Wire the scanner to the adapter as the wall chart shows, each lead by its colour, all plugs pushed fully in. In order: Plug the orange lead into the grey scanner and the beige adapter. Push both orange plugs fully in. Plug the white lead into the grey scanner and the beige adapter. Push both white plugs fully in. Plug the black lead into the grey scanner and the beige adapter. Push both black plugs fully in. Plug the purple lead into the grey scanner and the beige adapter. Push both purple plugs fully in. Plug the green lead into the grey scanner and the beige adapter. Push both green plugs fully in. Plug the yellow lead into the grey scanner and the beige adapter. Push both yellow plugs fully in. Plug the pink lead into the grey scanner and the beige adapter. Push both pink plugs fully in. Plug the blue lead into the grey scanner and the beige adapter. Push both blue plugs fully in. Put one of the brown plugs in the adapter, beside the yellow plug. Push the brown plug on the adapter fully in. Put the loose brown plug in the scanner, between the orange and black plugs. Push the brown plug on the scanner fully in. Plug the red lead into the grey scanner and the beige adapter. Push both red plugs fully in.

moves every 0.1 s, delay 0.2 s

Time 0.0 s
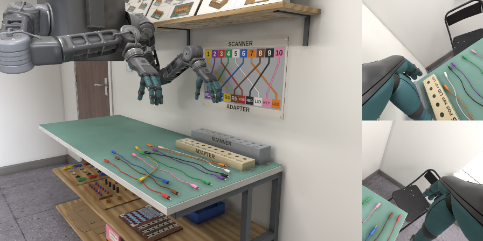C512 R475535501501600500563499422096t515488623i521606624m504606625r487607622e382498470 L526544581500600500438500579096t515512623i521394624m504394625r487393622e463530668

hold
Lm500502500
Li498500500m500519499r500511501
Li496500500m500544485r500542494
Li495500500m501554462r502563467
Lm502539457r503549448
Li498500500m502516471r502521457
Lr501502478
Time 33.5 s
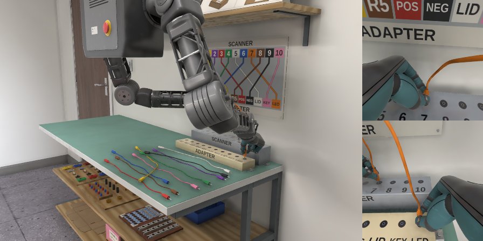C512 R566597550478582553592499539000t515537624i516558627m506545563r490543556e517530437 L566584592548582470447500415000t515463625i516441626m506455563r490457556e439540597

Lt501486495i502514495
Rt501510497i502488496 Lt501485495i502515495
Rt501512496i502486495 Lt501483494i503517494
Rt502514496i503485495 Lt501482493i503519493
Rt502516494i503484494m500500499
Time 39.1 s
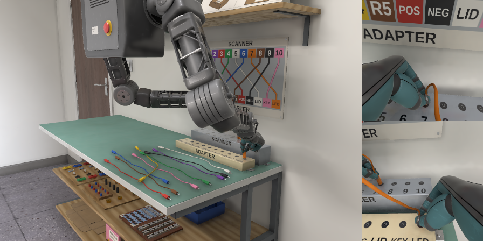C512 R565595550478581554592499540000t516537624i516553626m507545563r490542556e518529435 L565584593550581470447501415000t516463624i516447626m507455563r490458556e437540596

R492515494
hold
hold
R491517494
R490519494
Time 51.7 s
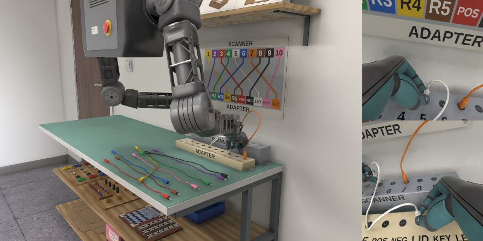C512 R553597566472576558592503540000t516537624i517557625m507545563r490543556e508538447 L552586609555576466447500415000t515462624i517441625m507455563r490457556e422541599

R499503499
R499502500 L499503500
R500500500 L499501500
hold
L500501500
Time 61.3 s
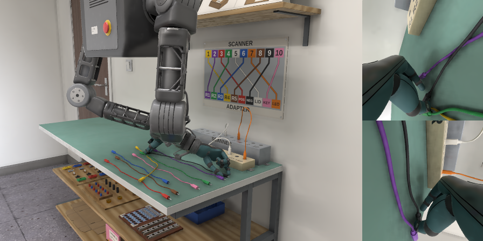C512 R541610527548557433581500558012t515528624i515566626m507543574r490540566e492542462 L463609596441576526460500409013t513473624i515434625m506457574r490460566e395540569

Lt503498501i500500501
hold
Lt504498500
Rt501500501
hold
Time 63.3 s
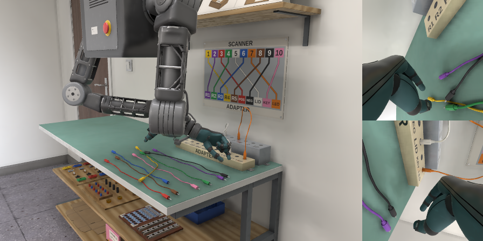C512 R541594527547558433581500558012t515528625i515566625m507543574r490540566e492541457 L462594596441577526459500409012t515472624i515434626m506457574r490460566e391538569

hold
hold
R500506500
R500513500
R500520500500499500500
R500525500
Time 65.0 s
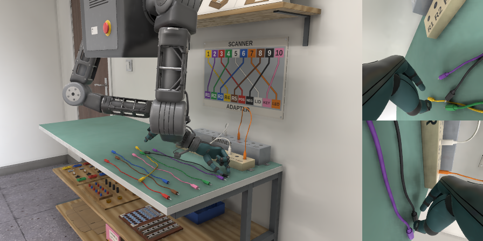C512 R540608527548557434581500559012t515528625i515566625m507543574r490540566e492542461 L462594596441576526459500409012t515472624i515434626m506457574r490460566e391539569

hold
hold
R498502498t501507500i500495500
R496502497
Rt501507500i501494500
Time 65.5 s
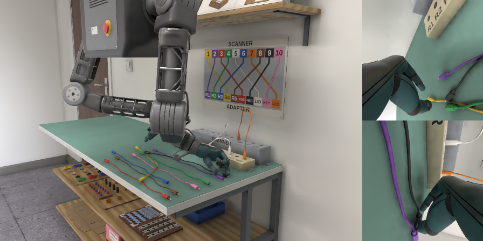C512 R540610527549557434581499559012t514528625i515565625m507543574r490540566e492543462 L462594596441576526459500409012t515472624i515434626m506457574r490460566e391539569

R497502498499500501500t501507499i501491499
R498502498t501507499i501490499
Ri502489499
Rt501504500i502489499
Rt501500500i501491498
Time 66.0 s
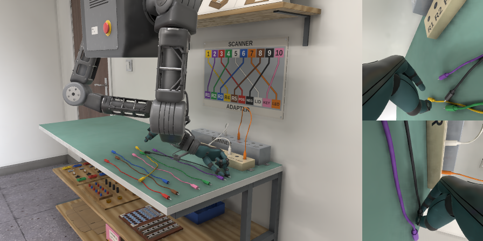C512 R540610527549557434581499559000t515538624i515563627m507543574r490540566e491543462 L462594596441576526459500409012t515472624i515434626m506457574r490460566e391539569

Rt501505498i502487496m500500499r500500499
R498502497t501510496i503483494m500500497r500500497
R497497499500500501500t501512495i503483494
R495490500502500502500t501513495i503483494m500500497r500500497
R495476503505499504500t501511497i502487496m500500497r500500497
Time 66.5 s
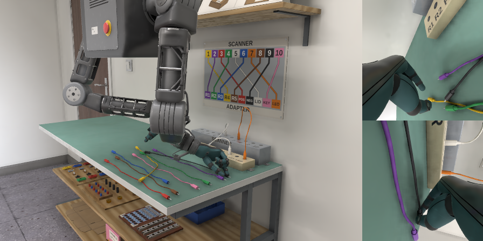C512 R540610527549557434581499559000t515538624i515560627m507544572r490540564e492543462 L462594596441576526459500409012t515472624i515434626m506457574r490460566e391539569

R496463505508499507500t501507498i502491497m500500497r500500497
R495453505511499509500m500500497r500500497e499493476
R495447505514499511500t501510497i501490497m500500497r500501498e500491475
R495447505515498512500t501512496m500500497r500501498e498491477
R494452505515498512500t501513496i501488497m500500497r500501498e497492481
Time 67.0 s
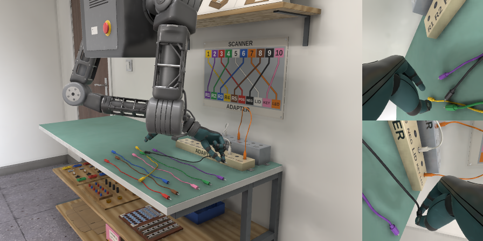C512 R537593529542572444580500560000t515537624i516559626m507544568r490540559e490540453 L462594596441576526459500409012t515472624i515434626m506457574r490460566e391539569

R497463502514499511500t501513496i502486496r500501498
R501475499512499509500t502514495i503485495m500501498 L500500500500501500500
R506489495507500505500r500501499 L502501498500503500500
R508501493503500502500t501511496i502487495r500501499 L504501494500507500500e497499497
R504513497t501507498i501491497 L509501490500513500500e494497494
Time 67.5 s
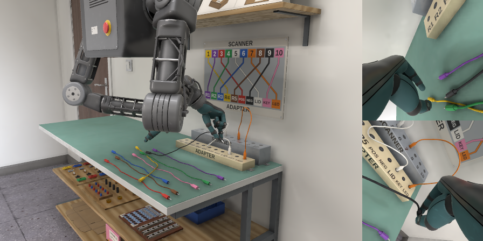C512 R535573531527590465578500562000t515538624i516559627m507544564r490542557e489536443 L462594596441576527458500409012t515472624i515434626m506457574r490460566e391538569

R497521502t501506498i501492497m500500501r500500501 L511502487500517500500e493497499
R493521505t501508498i501492498m500500502r500500502 L510502489500515500500
R494516506 L507501493500511499500
R497508504r500499502 L504501496499506499500
hold
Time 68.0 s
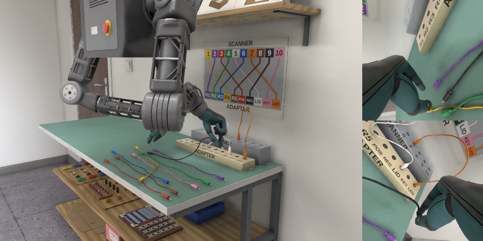C512 R535581531526591467578500562000t515537624i516559627m507545565r490543557e490535441 L467594591449576540438500421012t515472624i515434626m506457574r490460566e389537569

L500500500
hold
L500501500
L499505501500499500500
L498510502501498500500
Rm500499501 L497517502501497500500
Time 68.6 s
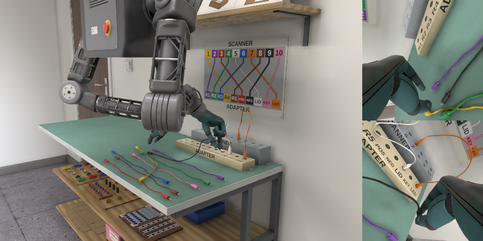C512 R535583532526591467578500562000t515537625i516560627m507545565r490542559e489535442 L468595591451577541436500423012t515472624i515434626m506457574r490460566e388537570

L496521502500496501500
L496519502500496500500
L497514502500497500500
L498507501
hold
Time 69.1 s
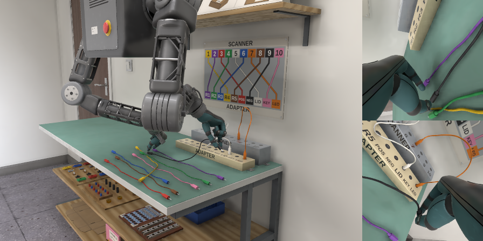C512 R535582532526591467578500562000t515537625i516560627m507544566r490542559e489535442 L466604592448576539441500420012t515472624i515434626m506457574r490460566e390538569

hold
L499505502
L499511504
L499513504
L500512502
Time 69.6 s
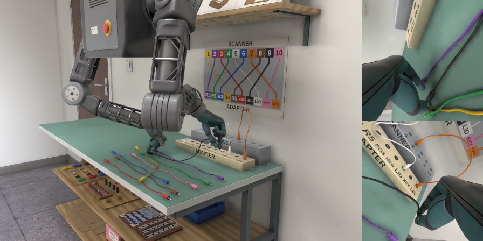C512 R535583532526591467578500562000t515537625i516560627m507544566r490542559e489535442 L466607592448576538441500419012t515472624i515434626m506457574r490460566e391538568

L499508500
hold
L498508498498501500500t502498500i500497501
hold
Li500496501
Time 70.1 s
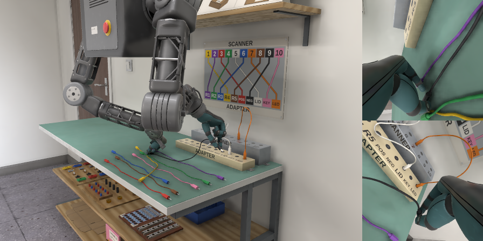C512 R534583532526591467578500562000t515537625i516560627m507544566r490542559e489535442 L466609594448576539441501419012t514473624i515437625m506457574r490460566e392539569

Lt503498500i500496501
L499507496i500495501
L500505494
L500504492
L501502492t504500500
L502502493
hold
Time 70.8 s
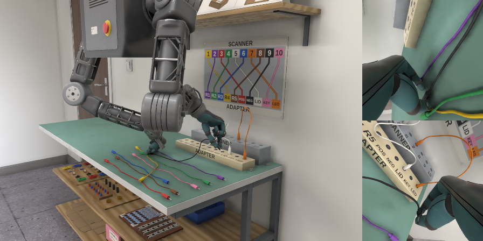C512 R534583532526591467578500562000t515537625i516560627m507544566r490542559e489535442 L465609593448576539441501419011t514470624i515433626m506457575r490460566e392539568

Li501502500
Lt503502501i501503500
Lt502497501i501508500
L501502496t501497500i501509499
L501501495t501495500i502511499
Lt501494500i502511499
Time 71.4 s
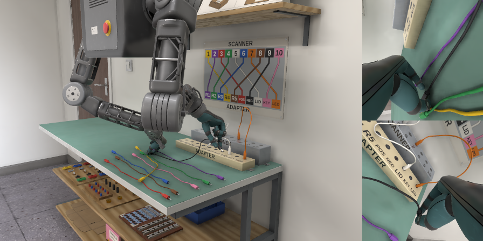C512 R535582532526591467578500562000t515537625i516560627m507544566r490542559e489535442 L466608592448576539441501419011t515470624i514431627m506457574r490460566e392539568

Lt500496500i501510499
Lt500495500i502510499
Lt500495500i502511499
Lt500497500i502511498
Lt501496498i502511496m500500499
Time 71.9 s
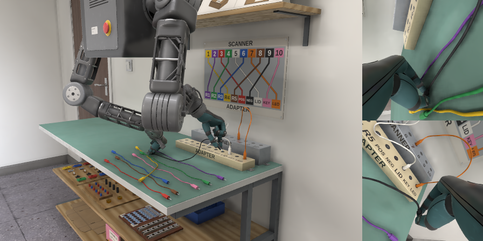C512 R535582532526591467578500562000t515537625i516560627m507544566r490542559e489535442 L466608591448577539441501419001t515464625i515439627m506457574r490460566e392539567

Lt501491496i502514495m500500497r500500497
L498501498t502487495i503517494
R499497500501501501500 L500497497498500499500m500500497r500500497
R499493501502501502500 L503491496497500496500t501488496m500500497r500500497
R501490505504501502500 L511481496494500492500t500490497i502513496m500500497
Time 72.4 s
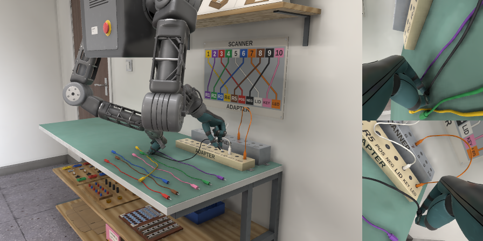C512 R535582532526591467578500562000t515537625i516560627m507544566r490542559e489535442 L466608590449577538441500420000t515463624i516442627m506457572r490460563e392538567

R506489510506502503500 L521474495491500488500t500493498i501509497m500500497r500500497
R514491515509503505500 L531470494489500485500i501508497m500500497r500499497e498499503
R521494519512504506500 L538468494488500483500r500499498
R526497522514505507500 L541467495487500482500i501508498m500499498r500499499
R527499522514505508500 L541468495486500482500m500499499r500499500e511505508
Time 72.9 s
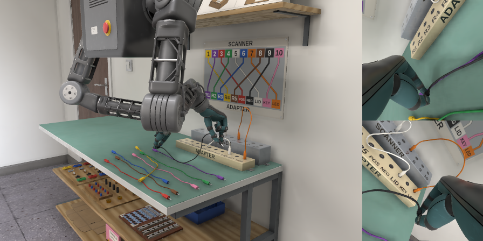C512 R538578537518595477581499559000t515537625i516560627m507544566r490542559e490537445 L477596587466590525441500420000t515464625i516442626m506456567r490459559e390538568

R528498522514505507500 L542471495486500482500e513507517
R529497523514505507500 L543474496486500481500e514506512
R528496522515505508500 L542480495485500480500e512504504
R527494521515505508500 L542485494484500479500e510503505
R528493521515505508500t501510497 L544487495484499478500t501491497i502510496e511503514
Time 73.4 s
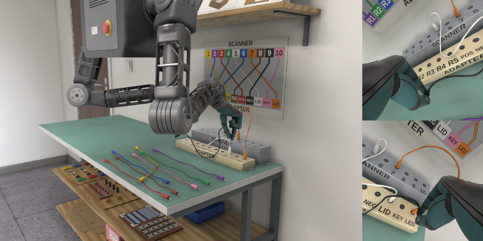C512 R551577549505600498586497551000t515537625i516560627m507544566r490542559e495540452 L499582584495600503440499420000t515463625i516442627m506455566r490458558e395540572

R528492522516505508500t501508497 L544489496484499478500t501490497i502512496m500500499r500500499e511503518
R528492522516505507500t500506498i501489497 L544491495484500478500t501488496i502512496m500500498r500499498e511503513
R527493521515505507500 L543493494484500478500t502487496i502513496
R526495520515505508500i502490497e518501512 L540497495485500479500t502486495i503514495m500500498e512503507
R525497519514505508500e525498505 L536504496487500481500e512502515
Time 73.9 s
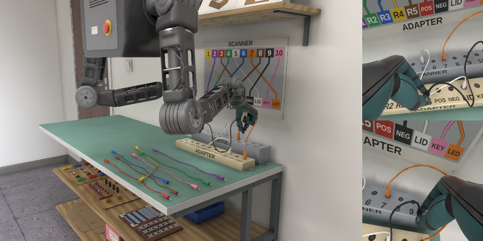C512 R565574562491596527591497541000t515537624i515559627m507544566r490542559e501542461 L524575579533591474440499420000t515463624i516442626m507455565r490458557e402542578

R522504516512505506500t501508498i502490497e520498503 L527517497490500486500r500500499e510501511
R517511513509504504500 L518528498492500490500t501487496e509501501
R510518508507502503500 L511535498494499493500e508502495
R507520506505502502500i501491497 L508536498496499495500
R506517503503501502500 L506528498498500497500t502488496i500512496
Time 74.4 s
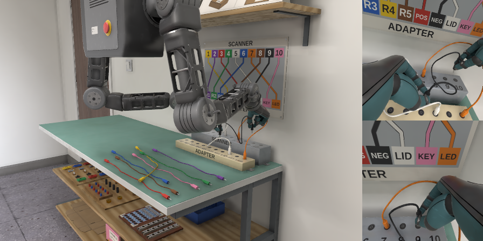C512 R578575573483585550595500533000t515536625i516558626m507544566r490542559e511542466 L543580576558568455440499420000t515463624i517442626m507455563r490457556e409543581

R503512502502501501500 L503519499499500498500t501491497i501513496
R502506501 L502510500t501492497i501512496
Lt500494498i501509497m500500501r500500501
L500500500i501509497m500500502r500501502
hold
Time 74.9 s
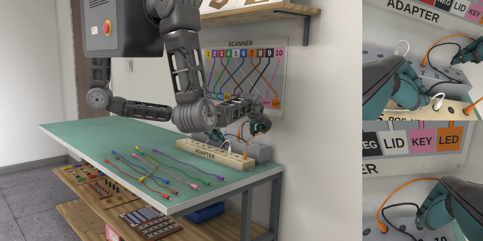C512 R580582574482582554595501531000t515536625i516558626m507544566r490542559e511543467 L545591576561564453440499420000t515464625i516443626m507455563r490457556e412544579

Lm500500502r500501502
hold
R500501500
R499505501 L499501502
R498510501 L499503504
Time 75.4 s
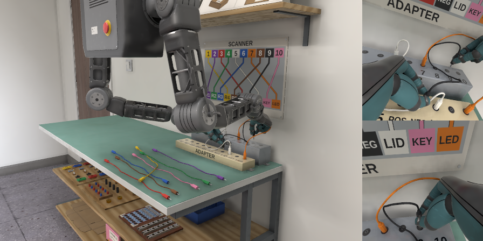C512 R580582574482582554595500531000t515536625i516558626m507544566r490542559e511543467 L545591576561564454440499420000t515465625i516443626m507455566r490458558e412544578

R498509501 L499504504
R499506500 L500504502
R500504500 L500504500
R500504500 L500503500
R500503500 L500503500
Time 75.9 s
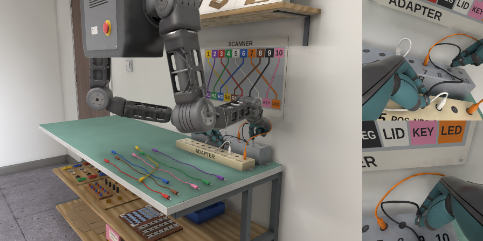C512 R579585574482582554595500531000t515536625i516558626m507544566r490542559e510543468 L545593577561564454440499420000t515465625i516443626m507455566r490458558e412544579

R500502500 L500503500
hold
hold
R500501500t501509497i502490497 L500501500t500491498i501510497
R500502500t501510497i502489497m500500499r500501499 L499502500
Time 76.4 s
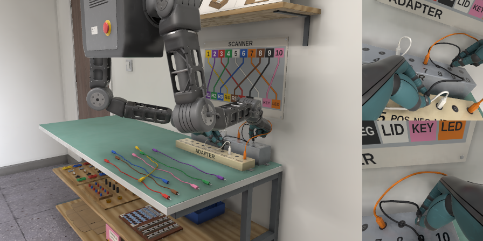C512 R579587575482582554595500531000t515536625i516558626m507544566r490542559e510543468 L545594577561564454440499420000t515465625i516443626m507455566r490458558e412544579

Li502511496m500500499r500499499
Ri501489496m500501498r500501498 Lt500488497i502513496m500500498r500499498
Rt501512496i502487495 Lt500486495i502514495
Rt501514496i502485495m500501498 Lt501484494i503516494m500500498
Rt500510497i501489497r500500499 Lt501482494i503518493
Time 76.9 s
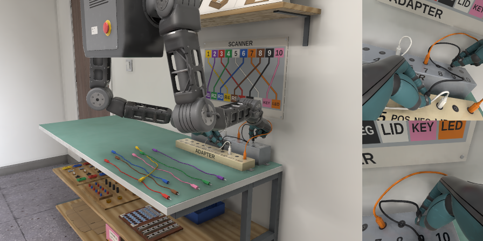C512 R579587575482582554595500531000t515536625i516558626m507545565r490543557e510543468 L545594577562564454440499420000t516465625i516444626m507455564r490457557e412544579

Lt501481493i503519492r500500499
Rt501512496i502487495 Lt501480493i504520492
Rt501515495i503484494
Rt501517494i503483493
Rt501512497i502488496
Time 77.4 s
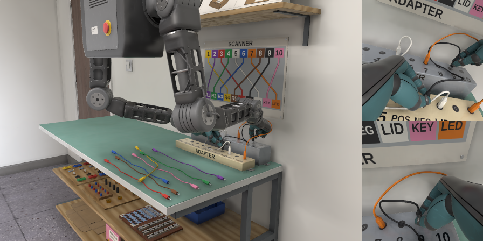C512 R579587575482582554595500531000t515536625i516557626m507545563r490543556e510543468 L545594577561564454440500420000t516464625i516444626m507455563r490457556e412544579

hold
Rt501513496i502487496
Rt501515495i502485495
Rt502517494i503483494
Rt502518493i504481492
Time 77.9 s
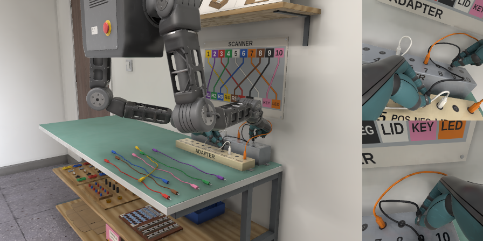C512 R579587575482582554595500531000t515536625i516558626m507545563r490543556e510543468 L545594577561564454440500420000t516464625i516444626m507455563r490457556e412544579

Rt502520493i504479492
Rt501514495i501484494
R500500500t500510497i495489496
Rt502511497i494489496
Rt504514496i500486495 L500501499
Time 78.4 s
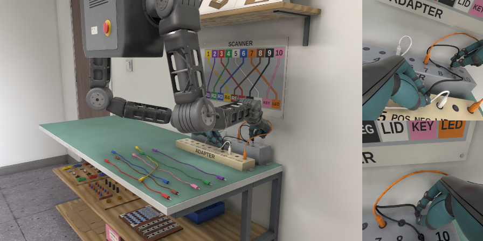C512 R579587574482582554595501531000t513537625i521556627m507545563r490543556e510543468 L545594577561564454440499420000t516464625i516444626m507455563r490457556e412544579

Rt504516495i502484494
R500501499500500501500t504519494i503481493
R500502499499500503500t504521493i503480492 L500502500498500501500
R501502499498500504500 L500503500498500502500
R501503500t504519493i498482492 L500504500
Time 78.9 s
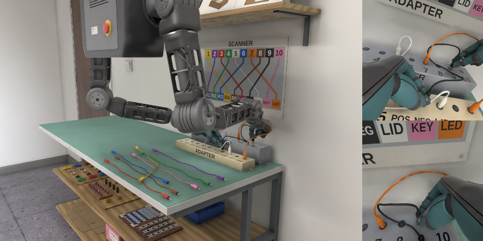C512 R579587574481582554595501531000t513536625i520556627m507545563r490543556e510543468 L545594577561564453440499420000t516464625i516444626m507455563r490457556e412544579

R500505500t504520493i496481492 L499505499
R499506499 L499506499
R499506499 L499506500
R499505499i503479492 L499504499
R499504499 L498503499
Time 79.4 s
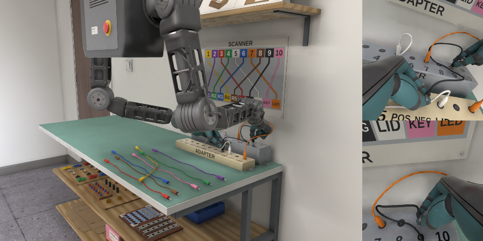C512 R580588574479582553595504531000t511537625i517556626m507545563r490543556e512543468 L545595577561564453440497420000t516464625i516444626m507455563r490457556e413544580

R499502499 L499501499
R499501499 L500500499
hold
hold
R500501500t505520493i503481492 L500500500t501482494i503518493r500500501
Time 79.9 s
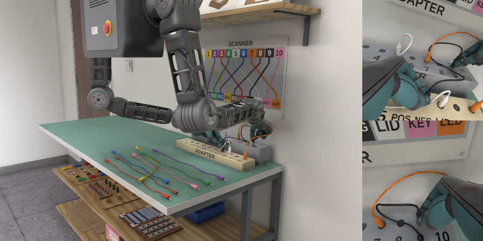C512 R580588574479582553595504531000t512537625i516556627m507545563r490543556e512543468 L545595577560564453440497420000t516464625i516444626m507455563r490457556e413544580

Rt504510496i501490496m499499504r500499503 L501500500t500490496i502509496m500500503r500501504
R500501500t503499499i500502499m499499507r500498508 Lt499501499i500498499m500503506r500502508
R500500500t503495499i499506499m500499509r500499507 L501500500t499505499i499493499m500501510r500502508
Rt503495500i499507499r500499506 Lt499505500i499493500
R500498501t502495500 L501499500t499504500i499495500r500500503
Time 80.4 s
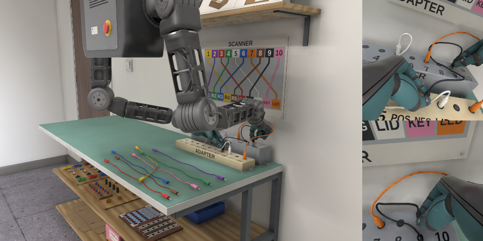C512 R580588574479582553595505531001t513535624i516558626m506544569r490541562e512543469 L545595577560564453440497420001t516466624i516442626m507457568r490459562e413544580

R499492502501500498500t501498500i500502500m500500502 L501494498501500499500
R498487502502500496500r500500501 L501489497502500498500t500500501i500501500
R498490501t499501500 L500492497502500499500t500499500
L500497499
hold
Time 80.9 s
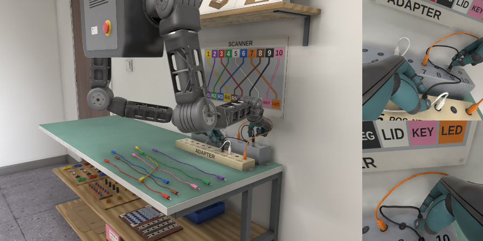C512 R579584575481582554595501531008t516530624i515563625m507544574r490540566e511543468 L546592576561564454440499420008t515470625i515437625m507456574r490460566e413544579

R500500500
Rt500505500i500496500 L500500500t500496500i500505500
R500501500
R501501500i500496500 Lt501496500i501506500
Rt500504500i500496500 Lt501496500i501506500
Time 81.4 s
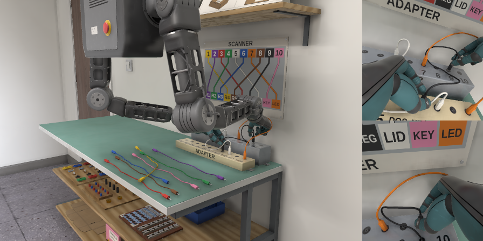C512 R579584575481582554595501531004t515533624i516561625m507544574r490540566e510543468 L546592576561564454440500420004t515467624i516440626m507456574r490459566e413544578

Rt500504500i500496500 L500501501t501496500i501506500
Rt500504500i500495500 Lt500496500i501506499
Rt500501500i500499500 Lt500494498i501508497r500500499
Rt501508497i502492497m500500499r500500499 Lt501486495i502515494m500500497r500500497
R500501500t502515495i503485495m500500497r500500497 Lt502480493i504520492
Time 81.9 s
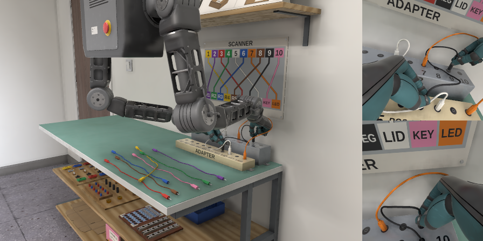C512 R580584575481582554595501531000t515538625i516556626m507544574r490540566e511543468 L546592577561564454440500420000t515464625i517447626m507456574r490459566e413544578

R500503500t502519493i503482493 L500502499t502481493m500500497r500500497
R499504499m500500497r500500497 L499505499m500500497r500500497
R498506498m500500497r500500497 L498507499m500500497r500500497
R498508498m500500497r500500497 L496508499m500500497r500500497
Rm500500497r500500497
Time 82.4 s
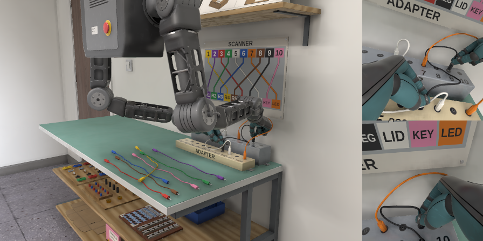C512 R580584575482582555595500531000t516539624i516555626m507544571r490540562e511543468 L546592577562564454440500420000t516463625i516448626m507456569r490459561e413544578

Lm500500497r500499497
R497506498499500500500m500500497r500501497
Lm500500497r500499498
Rm500500497r500501498
Lm500499498r500499499
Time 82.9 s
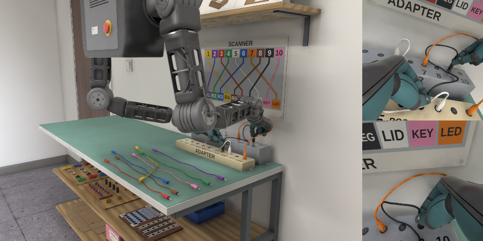C512 R580585575482582555595500531000t516539624i516555626m507544566r490541558e510543468 L546593577562564454440500420000t517463625i516448626m507456565r490458557e412544578

Rm500501498r500501499
hold
hold
R495508497 L496508498
R494509496 L494510498
R494511496 L493511497
